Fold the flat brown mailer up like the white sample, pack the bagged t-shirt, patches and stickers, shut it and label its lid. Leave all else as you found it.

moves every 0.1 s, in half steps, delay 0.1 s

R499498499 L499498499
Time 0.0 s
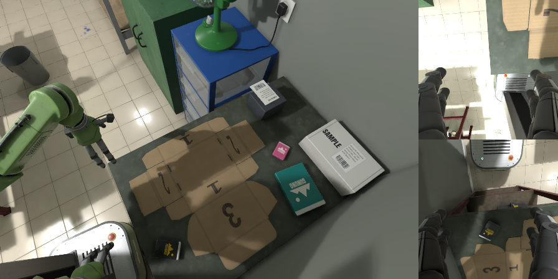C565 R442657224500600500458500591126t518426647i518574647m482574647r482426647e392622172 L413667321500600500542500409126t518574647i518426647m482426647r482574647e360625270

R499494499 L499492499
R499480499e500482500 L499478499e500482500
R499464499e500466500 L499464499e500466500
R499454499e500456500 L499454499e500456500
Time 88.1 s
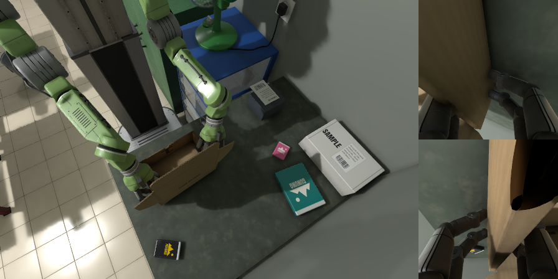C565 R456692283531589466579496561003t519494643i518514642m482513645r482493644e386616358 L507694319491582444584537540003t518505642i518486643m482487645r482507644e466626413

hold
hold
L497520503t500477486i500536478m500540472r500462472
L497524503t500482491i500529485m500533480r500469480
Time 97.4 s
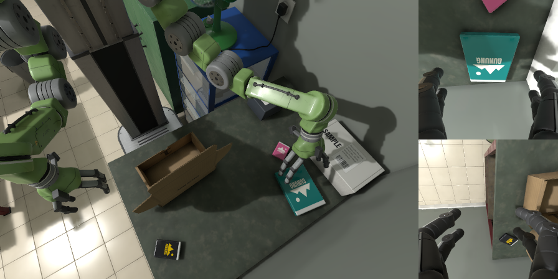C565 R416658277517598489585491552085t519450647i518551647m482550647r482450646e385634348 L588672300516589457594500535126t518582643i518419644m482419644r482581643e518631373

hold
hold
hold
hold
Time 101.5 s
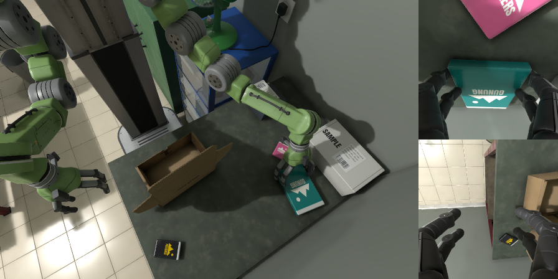C565 R416659277517598489585491552085t519450647i518551647m482550647r482450646e385634348 L589694300516589457593500536111t518566648i518439648m482447649r482555648e517636374

L469500491500496500500t500502500i500505501m500495499r500501500
L453500487500494500500t500502499i500502500m500493498r500503499
L449500489500494500500t500502499i500501500m500492499r500504499
L449500489500494500500t500502500i500499500m500496500
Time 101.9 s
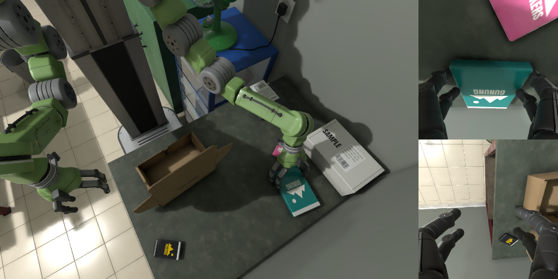C565 R416658277517598489585491552085t519450647i518551647m482550647r482450646e385634348 L582694299517589458592500538114t518570648i518440648m482443647r482557648e513639375

L451500493500494500500t500501500m500498500
L449500497500494500500t500495500i500503500m500504500r500497500
L449500503500494500500t500491500i500510500m500510500r500491500
L450500507500494500500t500487502i500516501m500515501r500485501
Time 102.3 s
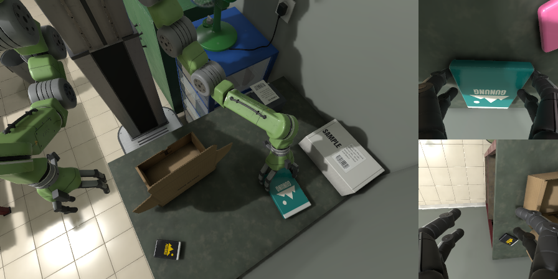C565 R416659277517598489585491552085t519450647i518551647m482550647r482450646e385634348 L572694297519589459590500543115t518570647i518439647m482442647r482558647e505645376

L452498514500496500500i500517501m500513501r500485501
L455498520500496500500t500494502i500514502m500506501r500490501
L457498525500496500500t500496501i500510501m500502500r500493501
L462498530t500498500i500508501m500500499r500496500
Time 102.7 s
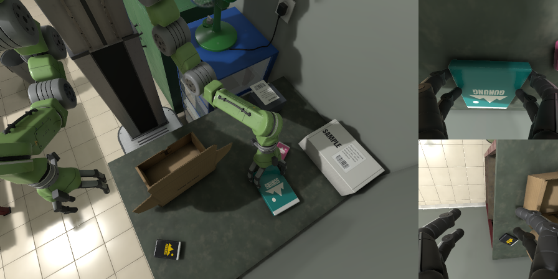C565 R416659277517598489585491552085t519450647i518551647m482550647r482450646e385634348 L562694301521589459589500546111t518566647i518440647m482448648r482555647e497651381

L466500534501498501500t500499500i500506501m500498499r500497500
L469500537i500505501m500497500r500499500
L472498540500498500500m500497500
L477498542t500499500i500504500r500499500
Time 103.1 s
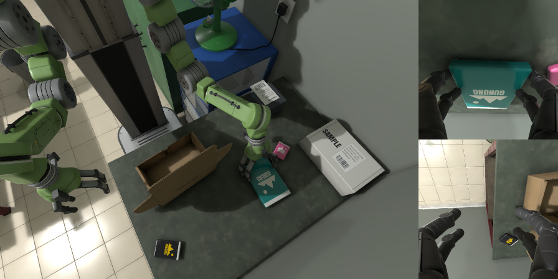C565 R416659277517598489585491552085t519450647i518551647m482550647r482450646e385634348 L555694308521589460588500547112t518567647i518439647m482446647r482555647e491655387

L479500544m500498500r500500499
L484500535t500499500i500504500
Lt500499500
L499498504i500503501r500500501
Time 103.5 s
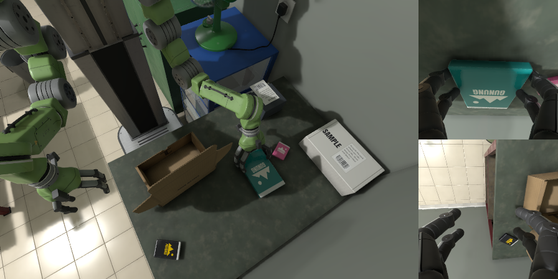C565 R416658277517598489585491552085t519450647i518551647m482550647r482450646e385634348 L551694316522589460588500548113t518568646i518439646m482444647r482556646e485658394

hold
Lm500498500
hold
Lt500499501i500503501m500499500
Lt500499500i500501500m500501500
L499498501t500501500i500499500m500501500r500501500
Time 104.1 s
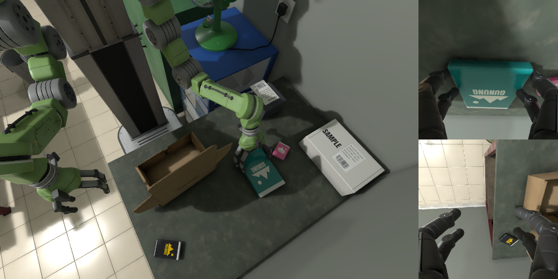C565 R416659277517598489585491552085t519450647i518551647m482550647r482450646e385634348 L551694316521589460588500548115t518569646i518438646m482442647r482556647e485658394

L499496501i500499500m500499500r500502500
L499490501501500501500t500502500i500498500m500498500r500503500
L500466500507498504500t500502500i500498500m500497500r500503500
L501444499511492509500t500504500i500495500m500492500r500508500
L503446492511474511500t500507499i500490500m500486499r500514499
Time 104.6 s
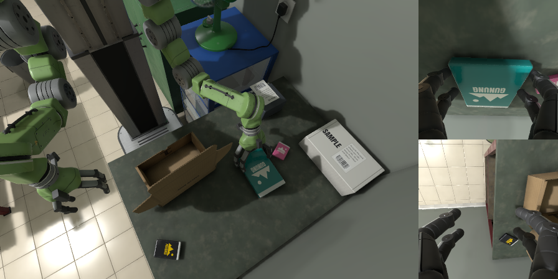C565 R416659277517598489585491552085t519450647i518551647m482550647r482450646e385634348 L551691316520590462587501548120t518571646i518435646m482441647r482559647e487657393

L504464487508456514500t500511496i500486497m500482496r500518496
L506476486507446516500t500514493i500484494m500481493r500519493
L506482486506444514500t500516490i500484490m500481490r500519490
L507486484506442514500t500516487i500482488m500480488r500520488
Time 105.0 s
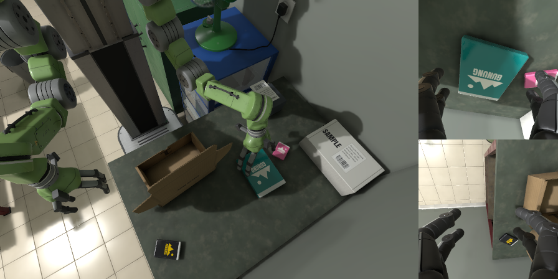C565 R416659277517598489585491552085t519450647i518551647m482550647r482450646e385634348 L552682314520594474570505571126t518582643i518421644m482424645r482576644e492650385

L509490486504440513500t500514487i500481487m500479487r500520487
L506492486503440514500m500485490e520470463
L506492486503442514500t500504496e523470463
L509490486503442514500r500503498
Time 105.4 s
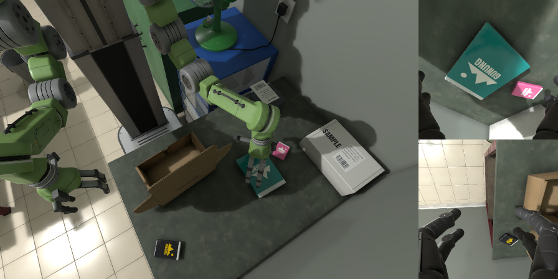C565 R416659277517598489585491552085t519450647i518551647m482550647r482450646e385634348 L554680311519597486532507594126t518600628i518400630m482400631r482599631e496642377

L509490486504440513500
L507492487504440513500
L509492486504442513500
L509492486503442514500
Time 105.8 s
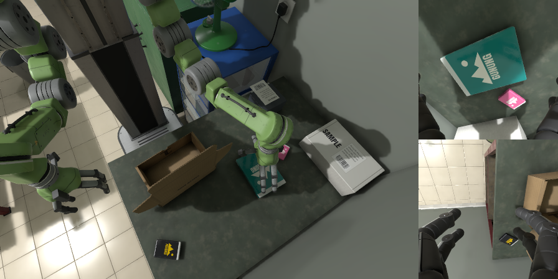C565 R416659277517598489585491552085t519450647i518551647m482550647r482450646e385634348 L555679307513599497488505599126t518601627i518398629m482398628r482602629e501634369

L507492487501444513500
L503492494501464507500
L500496500
hold
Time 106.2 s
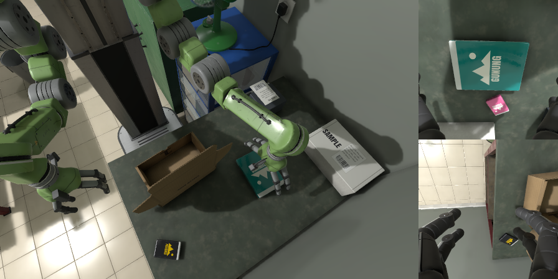C565 R416659276517598489585491552085t519450647i518551647m482550647r482450646e385634348 L557678305504600502452500588126t518601627i518398629m482397628r482602629e506624363

hold
L499526501
L497556500
L497564500500498500500
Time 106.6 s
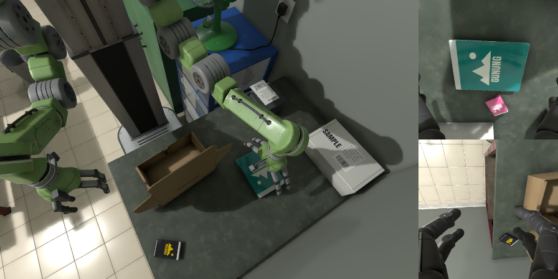C565 R416658277517598489585491552085t519450647i518551647m482550647r482450646e385634348 L557680305504600502452500588126t518601627i518398629m482397628r482602629e506625363

L499558501
L497554503
L497550503
L499530501
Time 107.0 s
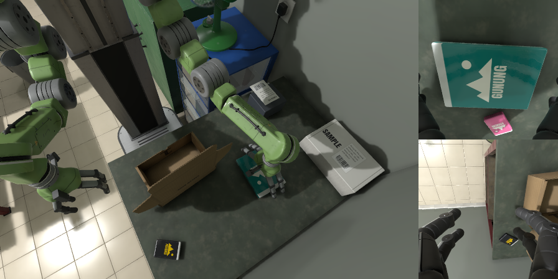C565 R416659276517598489585491552085t519450647i518551647m482550647r482450646e385634348 L557693305504600503451499587126t518601627i518398629m482397628r482602629e506630364

hold
hold
hold
Lt500497502i500503502m500503502r500497502
Lt500495504i500506504m500506504r500494504
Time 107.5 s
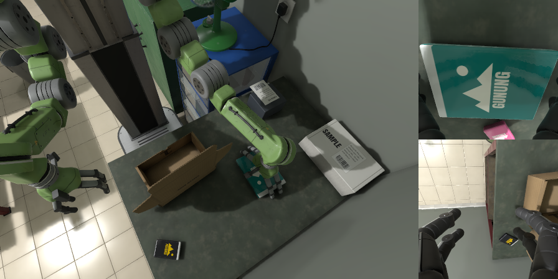C565 R416659277517598489585491552085t519450647i518551647m482550647r482450646e385634348 L557697305504600502451500587126t518601627i518398629m482398628r482602629e506631364

hold
Lt500495504i500506503m500506503r500494503
Lt500495504i500505503m500506503r500495503
Lt500496504i500505503m500505503r500495503
